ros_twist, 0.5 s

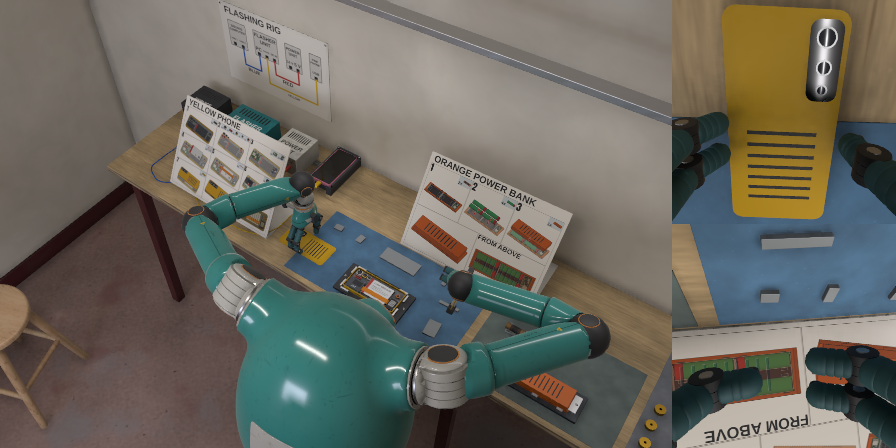R 459 -151 104, 62 11 -77, -1 99 14, 25, tips 0 -21 129, 12 20 131, -12 21 131. L 455 342 26, 0 1 -100, 99 -17 0, 72, tips 0 45 146, 12 -44 146, -12 -44 146. Base. Camera -651 -401 1609, 57 33 -75, 47 -88 -3

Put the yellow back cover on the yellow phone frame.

right_twist: {linear: {x: 0.000, y: 0.000, z: 0.000}, angular: {x: 0.00, y: 0.00, z: 0.00}}
right_gripper: {position: 0.025}
right_thumb: {thumb_x: 0.000, thumb_y: 0.000, thumb_z: 0.000}
right_index: {index_x: 0.000, index_y: 0.000, index_z: 0.000}
right_middle: {middle_x: 0.000, middle_y: 0.000, middle_z: 0.000}
left_twist: {linear: {x: -0.003, y: -0.001, z: -0.014}, angular: {x: 0.00, y: 0.00, z: 0.01}}
left_gripper: {position: 0.073}
left_thumb: {thumb_x: 0.000, thumb_y: 0.000, thumb_z: 0.000}
left_index: {index_x: 0.000, index_y: 0.000, index_z: 0.000}
left_middle: {middle_x: 0.000, middle_y: 0.000, middle_z: 0.000}
cmd_vel: {linear: {x: 0.000, y: 0.000}, angular: {z: 0.000}}
